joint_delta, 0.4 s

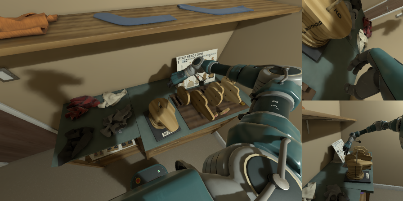R joints 88 69 -110 76 141 -51 -116, 564 -360 197, 40 0 -92, -1 100 0, 27, tips 15 25 125, 24 68 126, 6 68 126, -10 40 66, -21 39 59. Torso joints 811. Base. Head -20 53. Camera 123 -31 724, 56 -20 -80, -34 -94 0

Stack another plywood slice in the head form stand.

R499503501501501499497501t500500500i500500500m500500500r500500500l501500500 B493492500 E500500
